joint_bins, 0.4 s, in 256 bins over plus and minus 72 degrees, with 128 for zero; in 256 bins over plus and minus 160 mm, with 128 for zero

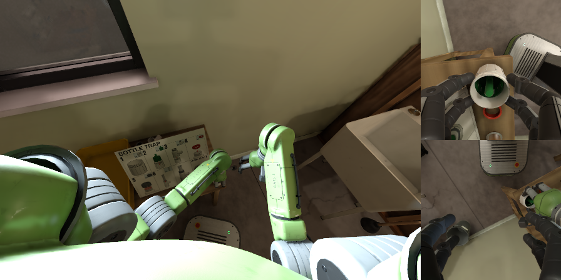R joints -14 -52 90 75 119 150 42, 366 -129 1052, 0 0 -100, 0 100 0, 103, tips 18 -60 147, 18 59 147, -18 59 147, -18 -59 147. L joints -31 -33 68 48 30 -99 83, 365 23 848, 1 0 -100, -94 -35 -1, 45, tips 19 30 146, 18 -32 147, -18 -29 146, -18 28 146. Torso joints 844. Base. Camera 99 13 1676, 52 10 -85, 19 -98 0

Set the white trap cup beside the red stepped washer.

128 128 128 128 128 128 128 164 128 135 129 128 123 129 128 123 129 128 133 129 128 125 132 130 130 124 130 117 128 133 128 128 122 127 128 121 128 128 133 128 128 128 128 128
